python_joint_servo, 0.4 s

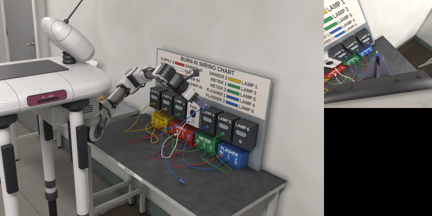R joints -21 112 56 119 -79 -97 -76, 616 -306 399, 68 -30 -67, -40 -92 0, 10. Torso joints 596. Camera -460 -1277 922, 62 70 -35, 76 -65 4
arm.servo_j([-0.374, 1.959, 0.978, 2.080, -1.372, -1.699, -1.326])
arm.gripper.move(0.010)
torso.move(0.596)

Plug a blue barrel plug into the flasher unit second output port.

arm.servo_j([-0.258, 1.879, 1.238, 2.055, -1.332, -1.701, -1.517])
arm.gripper.move(0.000)
torso.move(0.595)
